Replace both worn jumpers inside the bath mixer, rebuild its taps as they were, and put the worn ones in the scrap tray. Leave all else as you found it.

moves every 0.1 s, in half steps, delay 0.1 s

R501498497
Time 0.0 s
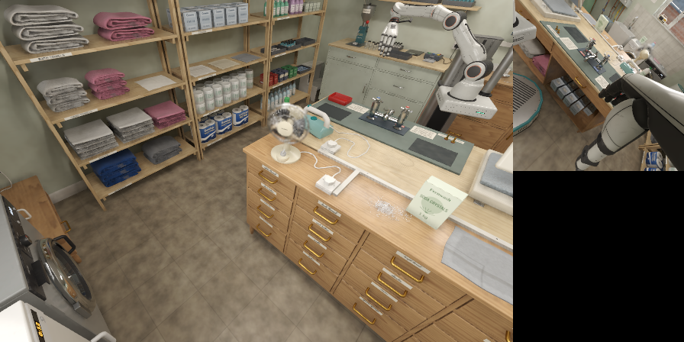C542 R759628751500600499458500409136t521485675i530648677m506649678r482650673l460647646e822565695

B499497500
B496488500
B491476500
B487465499
B484456499
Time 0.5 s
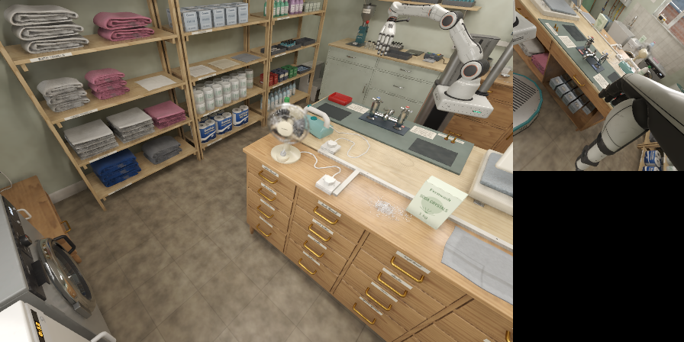C542 R754627756500600500458500409136t521485675i530648677m506649678r482650673l460647646e818565699

B481448500
B479444500
B478441499
B478441499
B479444499
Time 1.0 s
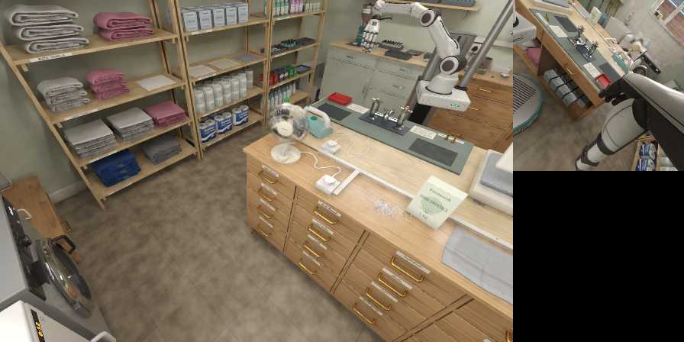C542 R732628780500600499457499410136t521485675i530648677m506649678r482650673l460647646e796565720

B481449500
B484455500
B487463500
B491475499
B494486500
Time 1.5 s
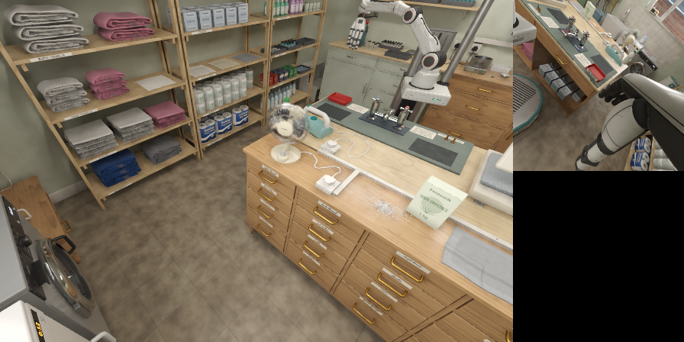C542 R713628798501600499457499410136t521484675i530648677m506649678r482650673l460647646e776565740

hold
hold
hold
hold
hold
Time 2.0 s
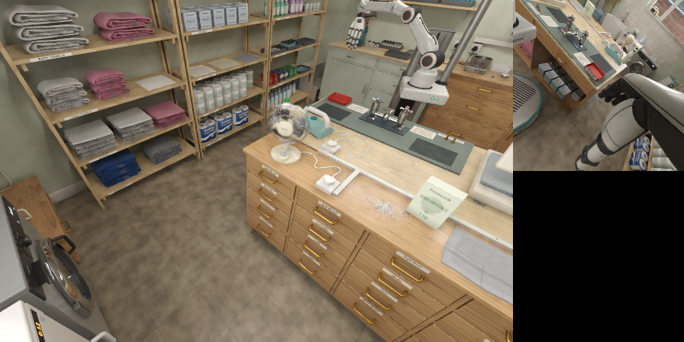C542 R712627800500600499457499410136t521484675i530648677m506649678r482650673l460647646e774565743

hold
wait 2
Ri499500500m500493500r500499500
Ri496500500m500459494r500474501l501492504
Ri493500500m501424465r501432485l504456508
Ri493500499m503427439r503412443l509416484
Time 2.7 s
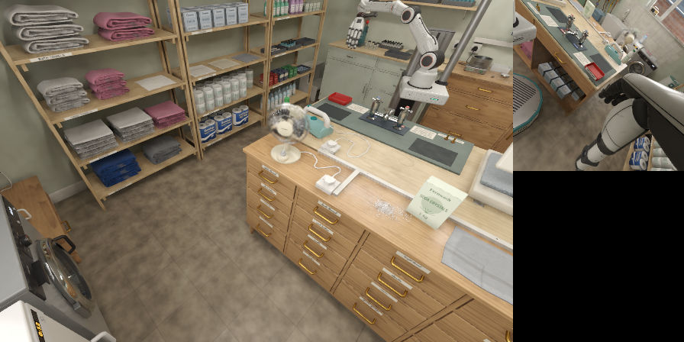C542 R712628800500600499457499410136t521485675i529648677m506636678r482644673l460645647e774565743

Rm504458438r503439428l509419444
Rm503487462r502476445l507456433
Rm500497486l501494458
Rm500499496l500501488
R500498496t500502500i500499500r501501493l500501495
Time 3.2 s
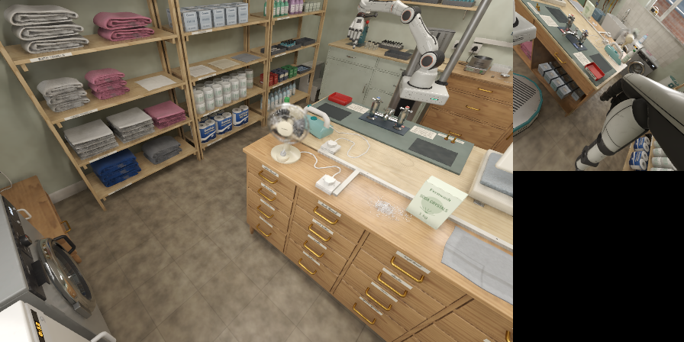C542 R712628800500600499457499410097t521484675i522643678m509562607r485556601l470554589e774565743

R495498487500502500500t500507501i500494500
R487496477498504501500t500512501i500491500
R473494461497508499500t500516501i500492499r500500499
R461494447497514499500t500514500i500491499
R451496427496518500500t500513500i500489500
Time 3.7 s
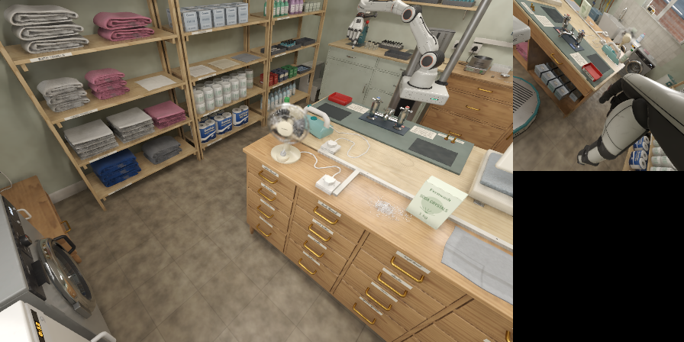C542 R708627796501600498454498411079t522497677i522633678m509562606r486557594l469555585e773563741

R444494410496520500500t500512500i500488500
R441494403498522501500t500513500i500488500
R445494401499522503500t500511500i500489500
R453494400500522504500t500510500i500488500
R457494399498522505500t500510500i500488500
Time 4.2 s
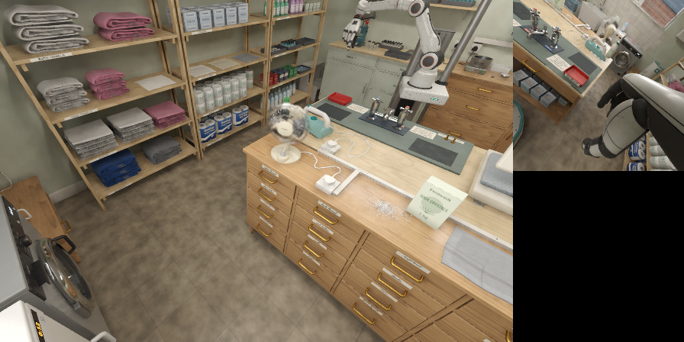C542 R693627773501600495438497422050t522517677i522615678m509562606r486557594l469555585e775551726

R463492398499520507500t500509500i500488500
R464492396499520509500t500509500i500495500
R471490395500520511500t500498500
R475490391500520511500t500508499i500490498m500500498r500500498l501500499
R479490390499520513500t499501500i499498500m500500499r499500500l501500500
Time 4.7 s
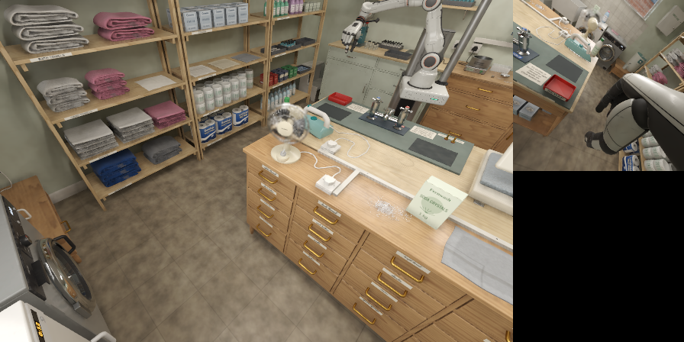C542 R682625745495600495424493436032t522529677i522602678m509562606r486557594l469555585e783540707

R484492390500518515500t500505500m500500501
R489492392498518516500t500508499i500493499m500500499r500500499l500500499
R491492392495518515500t502522495i503479494m500500496r500500496l500501497
R495492392495518515500t500499500i500501500m500500501r501500500l500500501
R498494395494516517500i499510502m500500502r500500502
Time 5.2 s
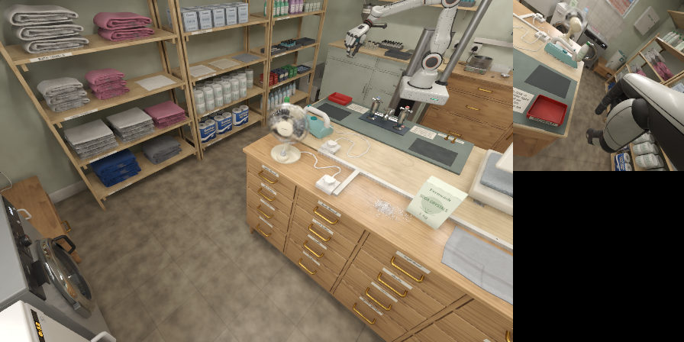C542 R676624716483599496415484451015t522540675i522590676m509562603r486557592l470556583e799534691

R501494396494514517500t499487503l501500502
R504494397493514516500
R508494397491514515500
R512494396491514515500
R514492402492512512500
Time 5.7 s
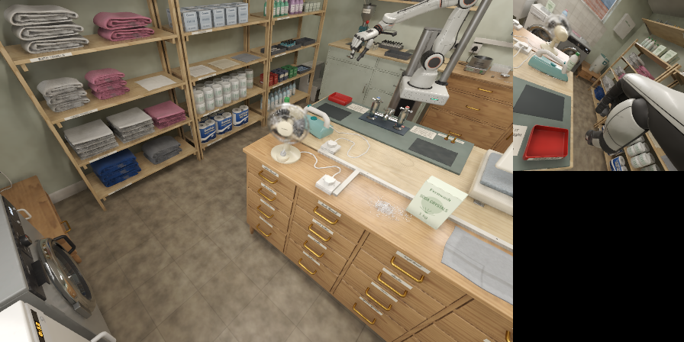C542 R675622688469595495411470465027t521532677i522600678m509562605r486557594l470556585e816534683

R516492401492510512500
R519490402491510510500
R524490404490508506500
R519492434493504503500
R511494463496502502500
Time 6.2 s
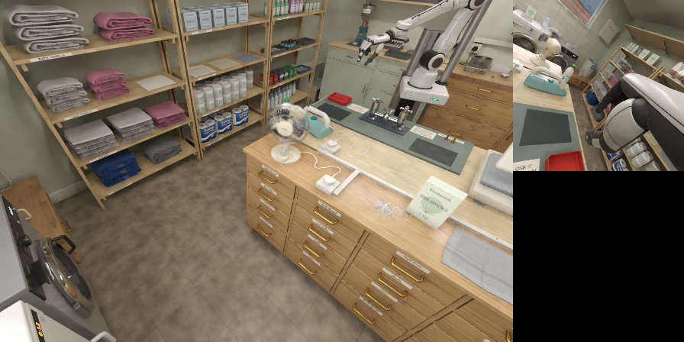C542 R679621661460591493411460477027t521532677i522600678m509562605r486557594l470556585e828536687

R505496481
R506496483498500501500
R506496483
R505494481498500501500
R505496481498500501500
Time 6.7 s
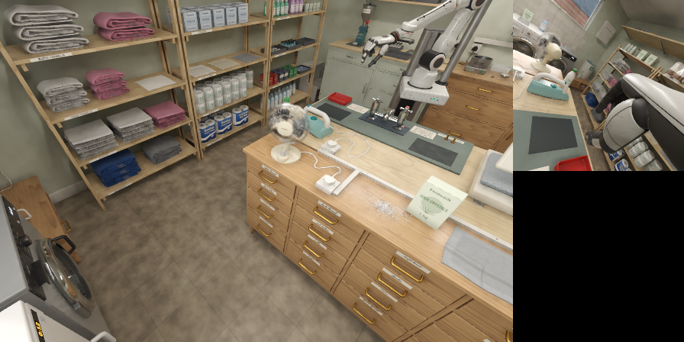C542 R681620654459591492412458479027t521532677i522600678m509562605r486557594l470556585e830536689

R505498481497502499500
R508498482
R508498482
R514494464497502499500
R525492434496504495500
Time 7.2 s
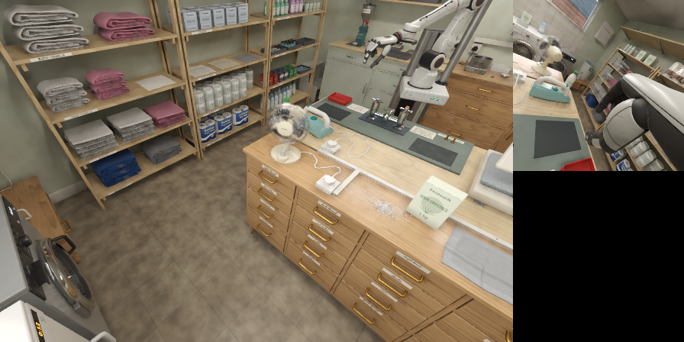C542 R683619648458590491412457481027t521532677i522600678m509562605r486557594l470556585e830536691

R535490410495506493500
R540490406497506493500
R542490407496504491500
R546490410497504488500
R547490414498504486500
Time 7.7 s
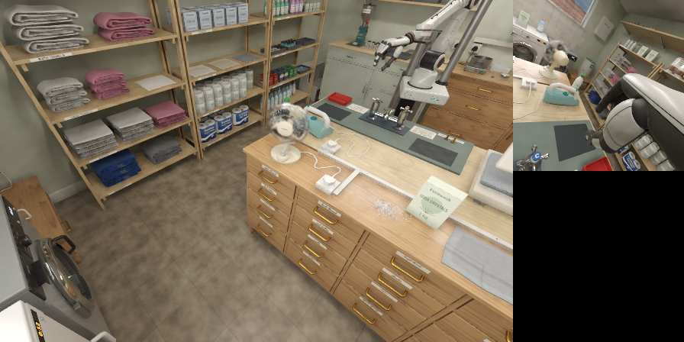C542 R692616626463592490409461488027t521532677i522600678m509562605r486557594l470556585e827536697

R550488415500504485500
R551486417501506482500
R552486421503506480500
R553484423504506479500
R554484426504508479500
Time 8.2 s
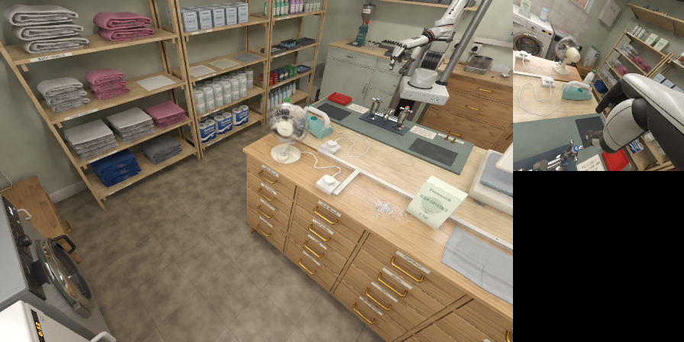C542 R707613603476597493403475493027t521532677i522600678m509562605r486557594l470556585e816534694

R556484430504508479500
R552486438504506479500
R550488447505504481500
R542490459504504483500
R531492470501504487500
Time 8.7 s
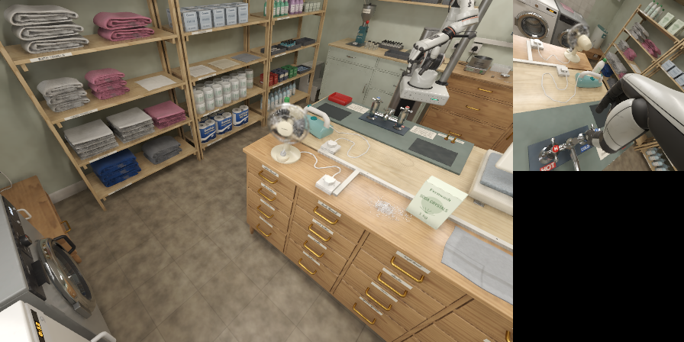C542 R723610585493600499400493499027t521532677i522600678m509562605r486557594l470556585e808534683

R518494482501502491500
R508496493
hold
R499498503
hold
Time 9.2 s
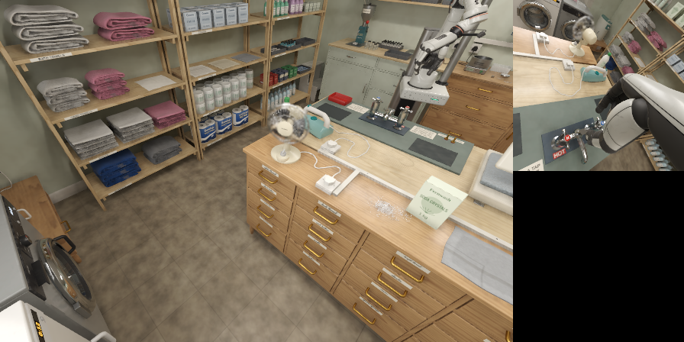C542 R729609580500600501400500501027t521532677i522600678m509562605r486557594l470556585e806534678

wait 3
R499498503
hold
R499498503
hold
hold
R501500502
R501506502e500506500
R501516502e500518500
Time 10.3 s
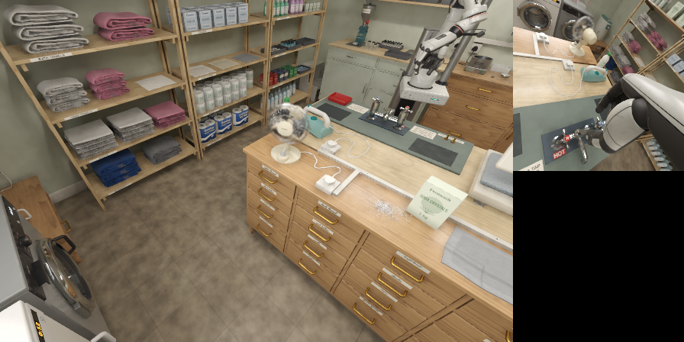C542 R729609580500600500400500501027t521532677i522600678m509562605r486557594l470556585e806534679

R499530503e500532500
R499540503e500540500
R501548502e500542500
R501550502e499542498
R500544500e500540500
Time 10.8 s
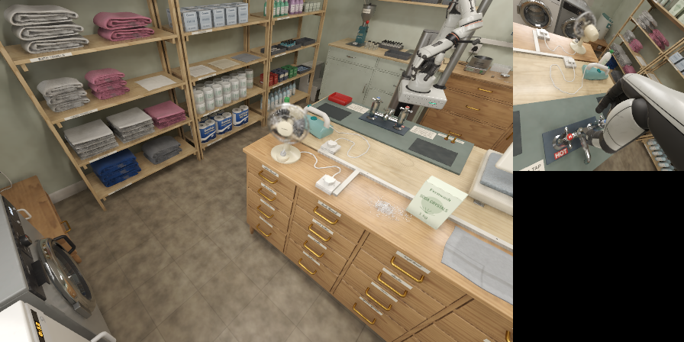C542 R729619581500600500400500501027t521532677i522600678m509562605r486557594l470556585e806542679

R501538502e500540500
R501538502e500540500
R499536503e500540500
R499536503e500540500
R501538502e500542500
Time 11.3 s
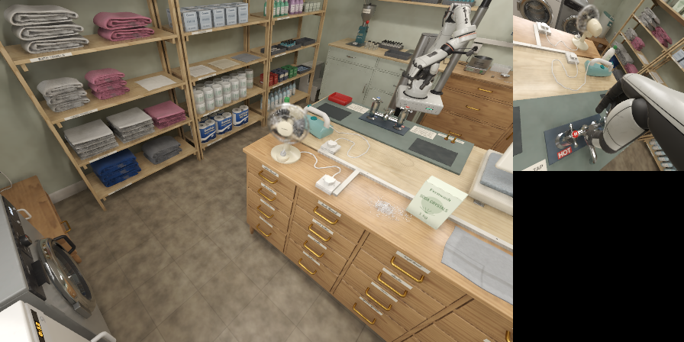C542 R729630580500600500400500501027t521532677i522600678m509562605r486557594l470556585e806553678

R501542502e500542500
R501538502e500540500
R501536502e500540500
R501538502e500540500
R498540501e500542500
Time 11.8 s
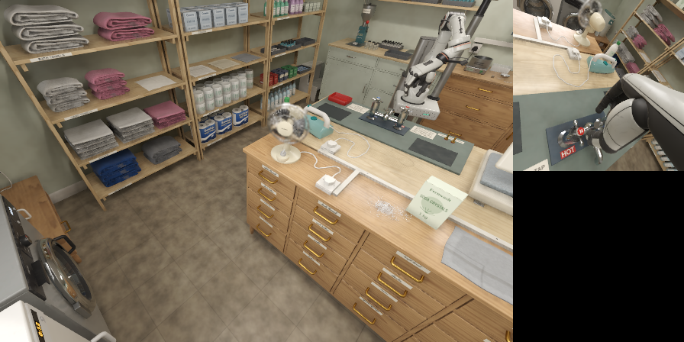C542 R729641580500600500400500501027t521532677i522600678m509562605r486557594l470556585e806565679

R498532501e500540500
R501522502e501536502
R501508502
hold
hold
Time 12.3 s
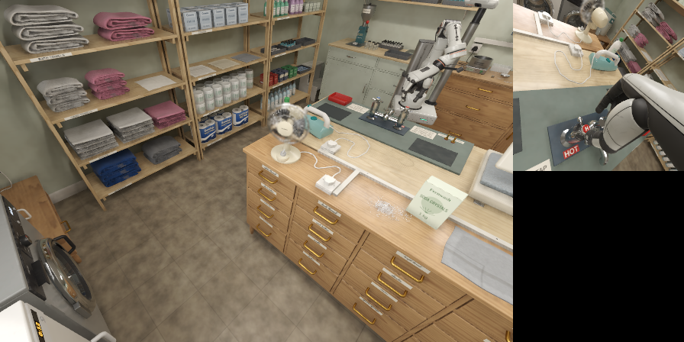C542 R729649580500600500400500501027t521532677i522600678m509562605r486557594l470556585e806574679

hold
hold
R505508502t500502500i500498500
R510516504499500503500t500506499i500496499r500500499
R512518504500500506500t500502500i500498500r500501500
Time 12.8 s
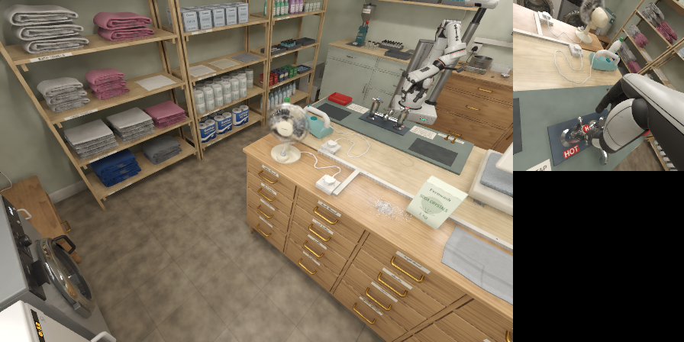C542 R729650581500600500400500501027t521533677i522600678m509562605r486557594l470556585e806574679

R512514504499500509500r500501500
R509508501r500500501
Rr500499500
hold
R499500503
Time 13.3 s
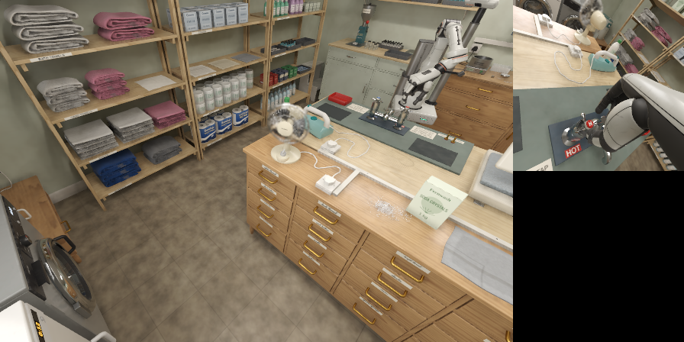C542 R732653581495600500400495501024t521535677i522598678m509562605r486557594l470556584e807574680

R499502503t500503500i500497500
R498508501500498500500t500505500i500495500
R496516500t500505500i500495500r500501500
R496524502500498500500t500505500i500494500
R498530501500496500500t500504500i500494500
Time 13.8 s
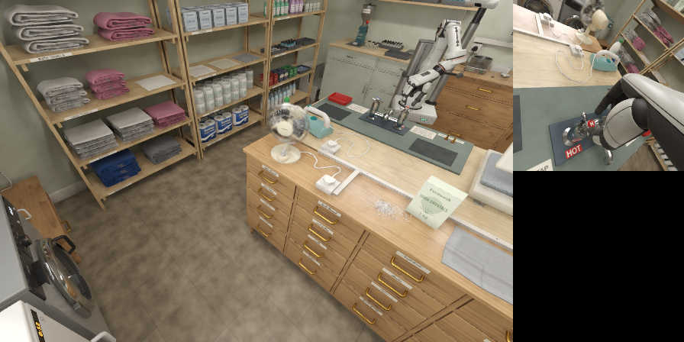C542 R731655581495600500400495500017t522540677i522594678m509562605r486557594l470556584e807574680

R499526503t500504500i500494500
R501518502t500504500i500494500
R501508502t500504500i500494500
Rt500499500i501494500
Ri501494500
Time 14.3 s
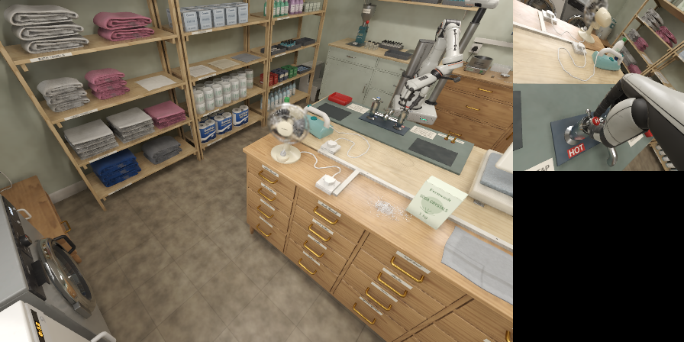C542 R731661581495600500400495498007t521544677i522585679m509562605r486557594l470556584e807574679

Rt500503499i500497499
Rt501509498i501493497m500500498r500500497l500500498
Rt501514497i502489496m500499495r500500496l500500496
Rt501514497i502487496r500500496l501500496
Rm500500495r500500496l501501496
Rt501516495i502484494m500500495r500500496l501501496
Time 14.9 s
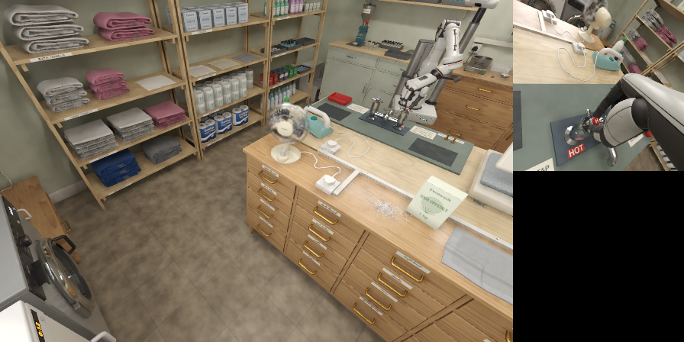C542 R731661581495600500400495498005t522545677i523582678m509561601r486557590l470556581e807574679

R499500503500498500500t503529490i505472488r500500496
Rt504540484i507461481m500500496r499501496l500501497
R501498502t505541483i507462481m500500496r499501496l500501497
Rt504538485i505464483m500500496r500501496l500501497
Rt504531489i504470487m500500496r500501496l500501497
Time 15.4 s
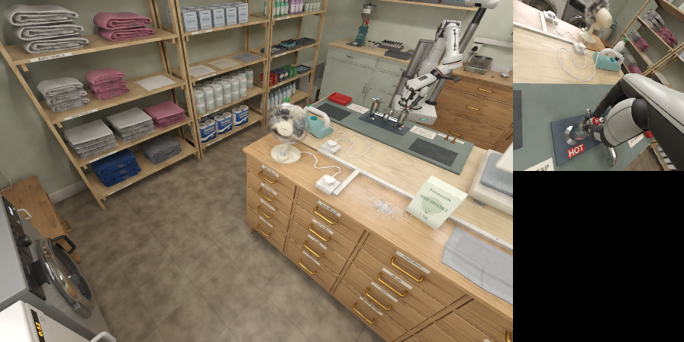C542 R731661581495600500400495497003t521547676i524581678m509561595r486558584l470558576e807574679

R499496503t504527491i504474490m500501496r500501497l500501497
R499494503t504526491i503475490r499502497
R498490501t503519494i501482493m500502498l500501498
R499488503t503521493i503480492m500502498r499502499l500501499
R501484502t503526491i505476490m500501499r500502499
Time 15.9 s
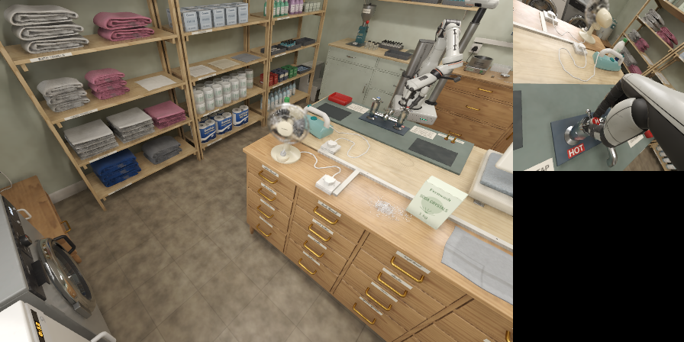C542 R731660580495600500400495498004t522546676i523581678m509563589r486559579l469559572e807574679

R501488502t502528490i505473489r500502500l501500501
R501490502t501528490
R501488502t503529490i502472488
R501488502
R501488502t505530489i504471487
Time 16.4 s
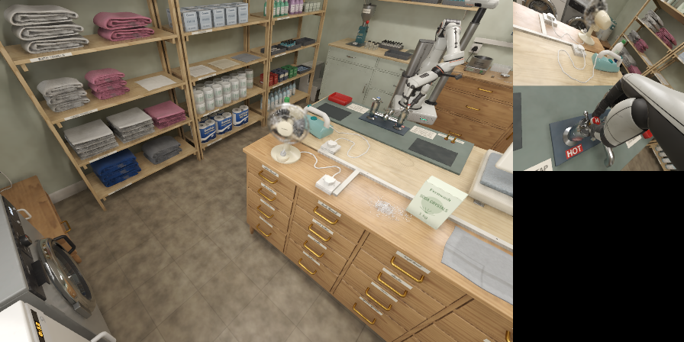C542 R731657581495600500400495498004t520547676i524581678m509564588r486561579l469560572e807574680

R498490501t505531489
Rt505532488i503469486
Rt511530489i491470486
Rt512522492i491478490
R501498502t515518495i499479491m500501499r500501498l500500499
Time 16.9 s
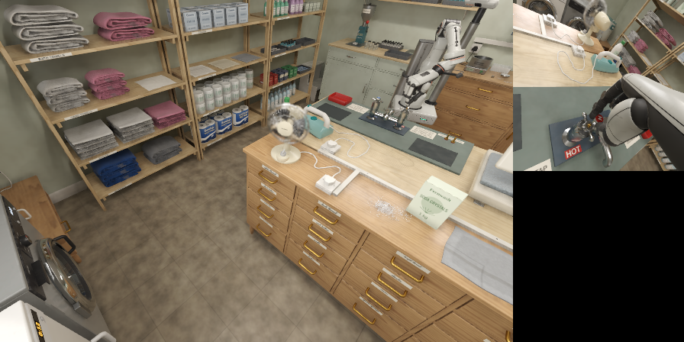C542 R731655581495600500400495498000t508555673i528577677m509564588r486561579l469560572e807574680

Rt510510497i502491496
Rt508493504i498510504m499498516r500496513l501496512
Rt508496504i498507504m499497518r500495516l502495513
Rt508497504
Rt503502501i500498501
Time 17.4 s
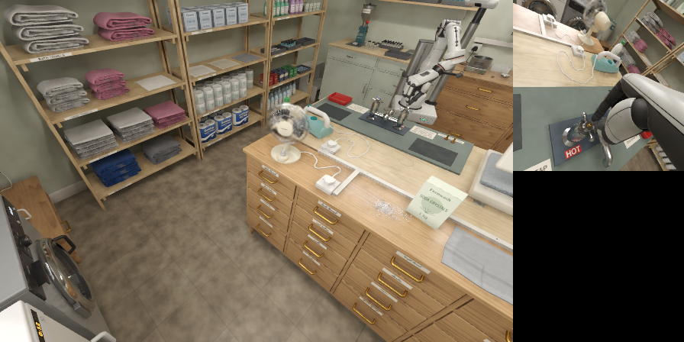C542 R731655581495600500400495498000t518555675i524575677m509561601r486558589l470556581e807574681

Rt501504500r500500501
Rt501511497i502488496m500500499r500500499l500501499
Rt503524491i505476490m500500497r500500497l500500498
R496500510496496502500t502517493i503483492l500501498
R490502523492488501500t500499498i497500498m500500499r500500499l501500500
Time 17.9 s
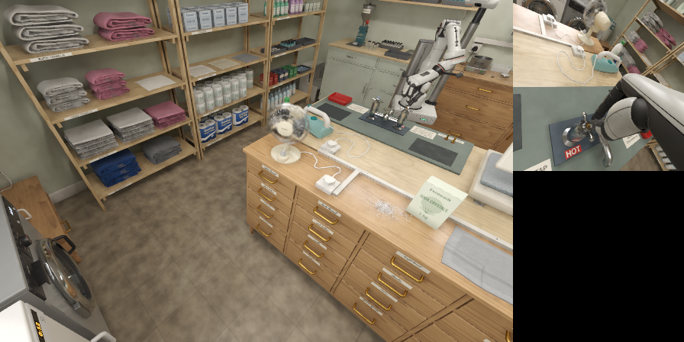C542 R731655581495600500400495498000t522558676i528573678m508562604r486557593l470556583e807574681

R480502542487482499500t501481501i490520501m500500502r500500502l500500502
R473502556484480498500t504477502i497525502m500500503
R470504564481478497500i496520502
R469504567481476497500i498509500
R474506562484478498500t500498500
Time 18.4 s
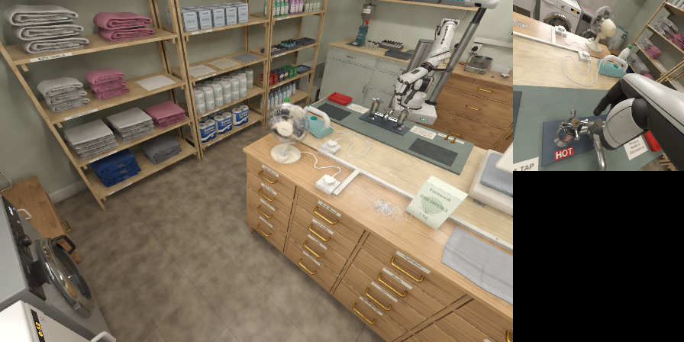C542 R725656591498599488402496482016t521540676i524594679m508562605r486557593l469555584e815574695

R479508556486482497500i499501499
R483510554488484496500
R487514553488486496500t500501500
R491516551490488497500
R496522553490488497500
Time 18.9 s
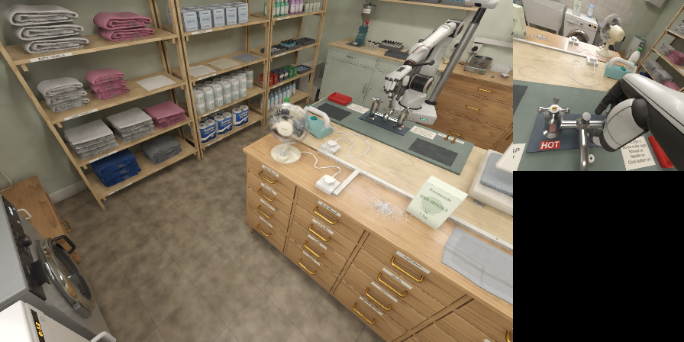C542 R720659606505596474407495465019t521538676i522595678m509562606r486557594l469555584e828576699

R499524556490488496500
R503528555489488494500
R503530550491488495500
R505532543492490497500
R505536535494492496500
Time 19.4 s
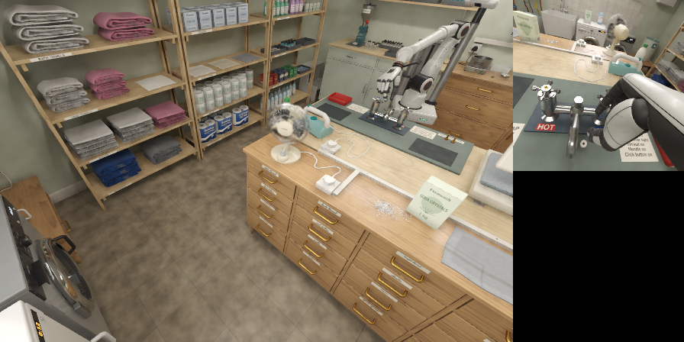C542 R721666620512593465411495455018t521539676i522595678m509562606r486557594l469555584e833577693

R507544527496494495500
R509550516
R509546505500502500500
R507538497500504500500
R505522496
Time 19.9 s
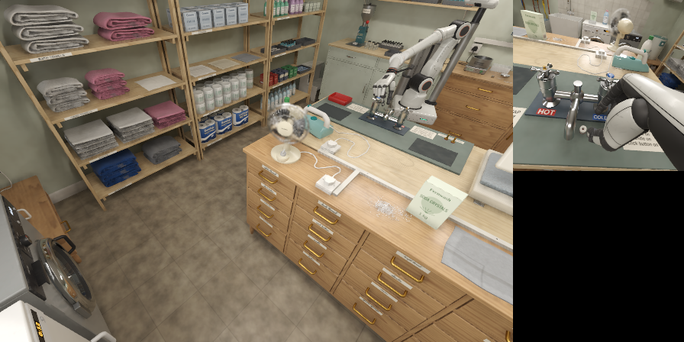C542 R723677626516591462412495452018t521539676i522595678m509562606r486557594l469555584e830576690

hold
R500500500
R500500500
hold
R501502497t500499500i500501500
R500506496t501509498i501492498m500500498r500500499l501500499
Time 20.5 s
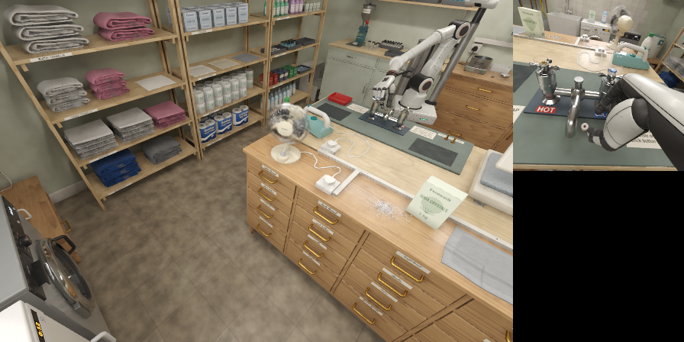C542 R723680626515591462412495453018t521539676i522595678m509562606r486557594l469555584e829576690

R500508496t500501500i500500501m499500500r500500501l501500500
R500508496t501506499i501496499m499500499r500500499
R502510495t502518495i503483495m500500497r500501497l500501497
R502510495t500501500i500498499m500500501r499500500l500500501
R500508496500498500500t501510497i501489497m500500498r500500498l500500498
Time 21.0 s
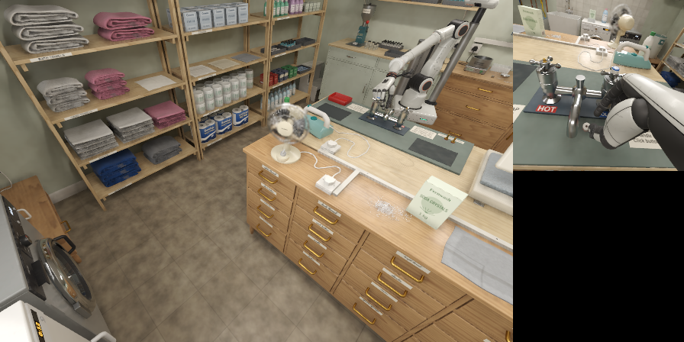C542 R724683624515591462412495453000t523552673i525583675m508562603r486557592l470556583e828575690

R500508496t499487504i498512504m500500503r500500502l500499502
R500508496m500500501
R502510495i498510503
R502510495
R500508496
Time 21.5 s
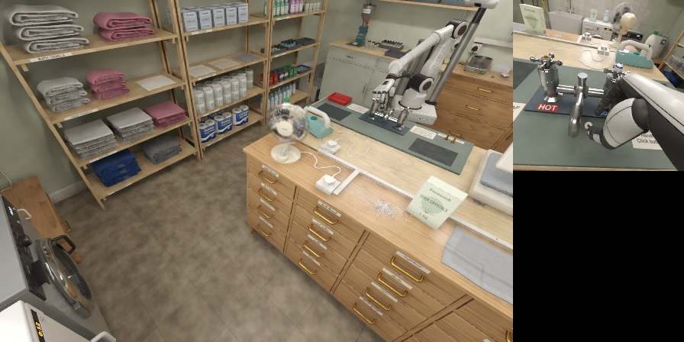C542 R724685623516591462412495452014t522541677i523592678m508562605r486557593l470555585e825575689

R500508496500498500500
R500508496
R500508496m499500500
R502508495i500501500
R502510495
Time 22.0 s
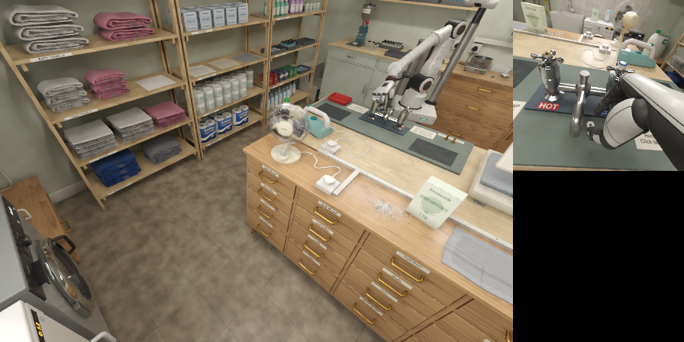C542 R724688622516591462413495451015t522540677i523592678m508562605r486557593l470555585e823575689

R500510496
R500508496500498500500i500501500m499500500
R502508495
R502508495i500501500m499500500
R500510496i501501500
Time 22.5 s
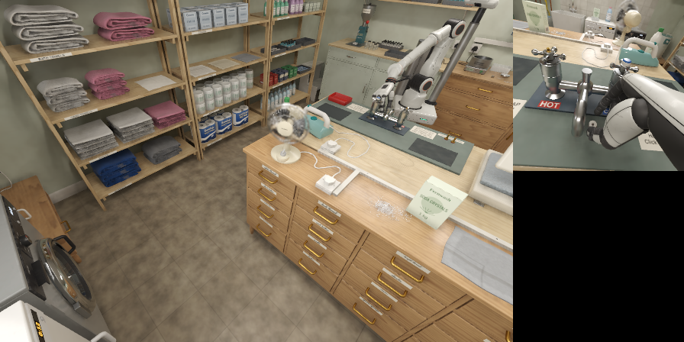C542 R725691620517591463413495450015t522540677i523592678m507562606r486557593l470555585e820574688

R500508496
R501508497i501501500m499500500
R500506500i501501500
R500506500
R501508497
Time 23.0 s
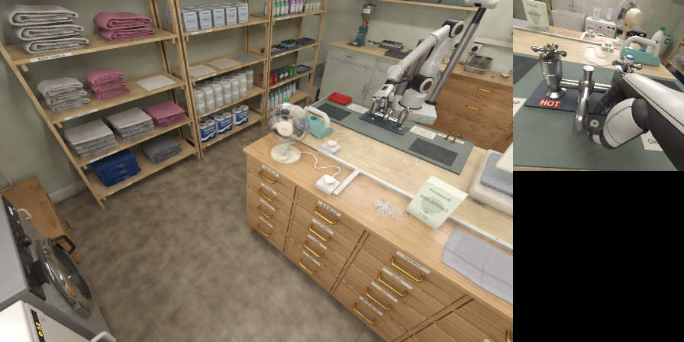C542 R725693619517591463413495450016t522540677i525593678m506562606r486557593l470555585e818574688

R501508497m499500500
R499506498
R500506500
R500500500
R502498499m499500500
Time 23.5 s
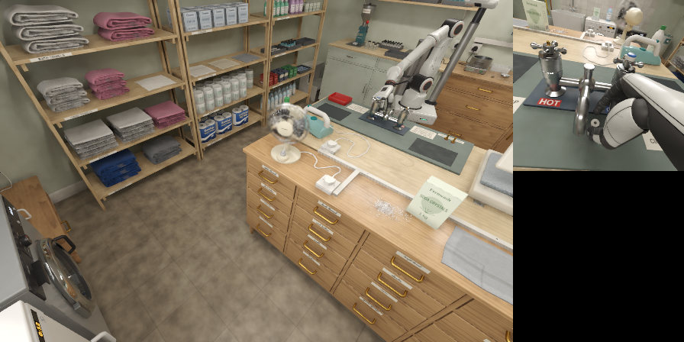C542 R725694619516591462413495450015t522541677i526592678m505562606r486557593l470555585e817574687

Ri499501501
hold
Rm499500500
R500500500i498501500
Rt500503500i499499500m498500500
Rt500506499i502496499m498500499
R503500501500502500500t501515496i505487496m498500496r500500497l501501497
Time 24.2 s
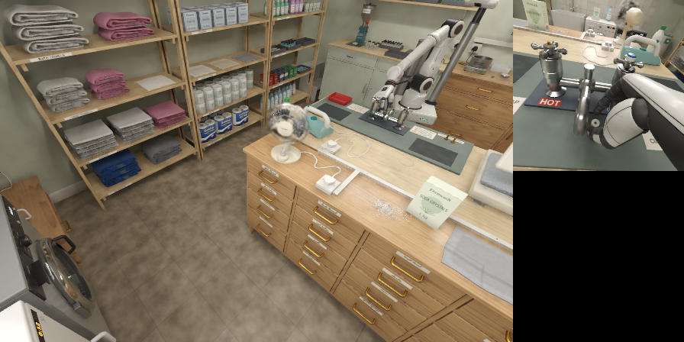C542 R725694619516591462413495450013t522542677i526592679m504562605r486557593l470555585e817574688

Rt502523493i506479493m498499495r500500496l501501496
R503498501500498500500t501518494m498499495r500500496
R503500501t501513495i501488495m500499495r500500496l501501496
R503504503t499500500i497501500m502500495r500500496
R503504503502498499500t500492503i494508503m503500495r500501496l501501497
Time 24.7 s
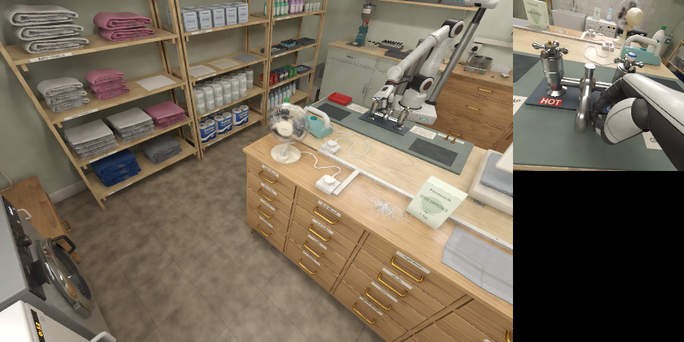C542 R726694619517591463413495450000t522563671i533572672m502561599r486557588l470557579e818574688

R501504502t499487505i493513505m503500495r500501496l500501497
R500500500500500500500t500483505i495518506m502500505r500500506l500499506
Ri496514504m501500509
R500498500i498507502m501500507
Ri498500500m501501504r500500503
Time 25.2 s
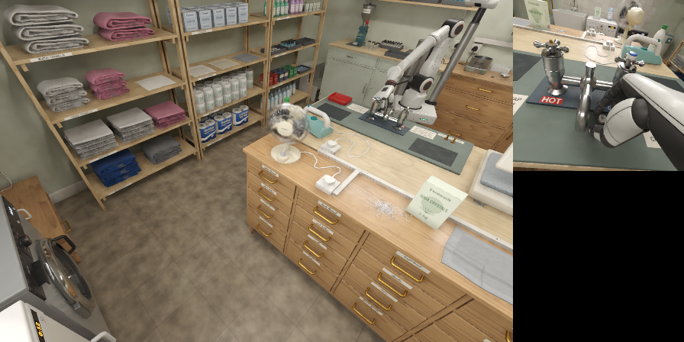C542 R726695619517591463414496450009t521546676i525592679m506560601r486557591l470556583e818574688

Rt500498500m501501503l500500501
Rt500498500i498498499
R500500500t500497501i500499500
R496500502501500497500i500499500
R494498502501502497500i500499500
